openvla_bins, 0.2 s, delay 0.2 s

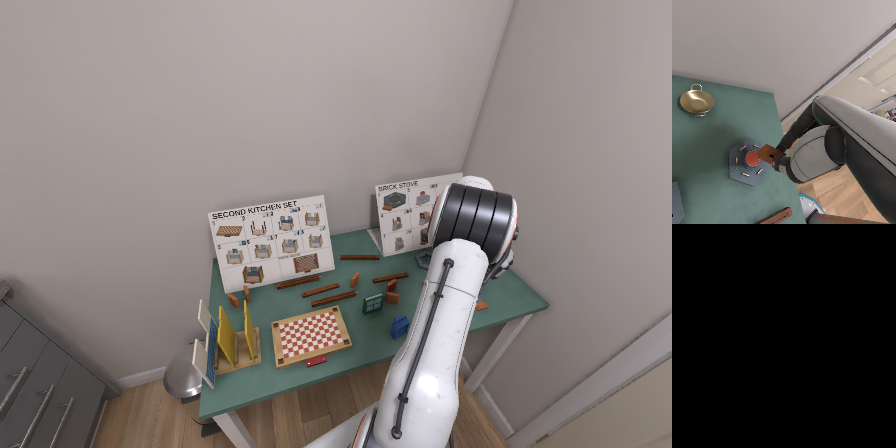R 481 166 888, -3 80 60, 94 23 -26, 0, tips 21 50 176, 23 77 179, 9 64 89, -15 61 79, -31 59 72. Base. Camera 797, 0 -80 -61

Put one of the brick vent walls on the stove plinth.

133 137 134 129 125 127 0 128 128 128 128 128 128 128 128 128 128 128 128 128 128 128 128 128 128
